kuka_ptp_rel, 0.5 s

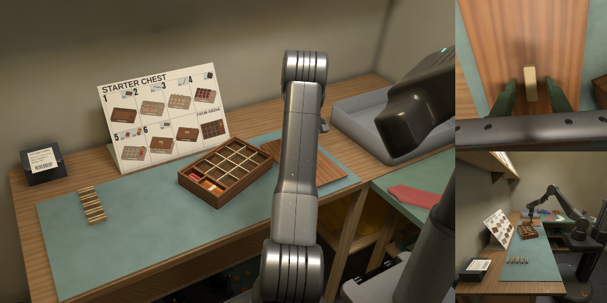R joints 36 58 59 0 63 -35, 541 -427 900, 0 0 -100, 1 100 0, 46. Torso joints 485. Base. Camera -312 363 1741, 69 -40 -60, -48 -88 2

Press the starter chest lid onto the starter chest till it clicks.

PTP_REL {A1 0.06, A2 1.76, A3 0.40, A4 0.00, A5 -2.17, A6 -0.06}
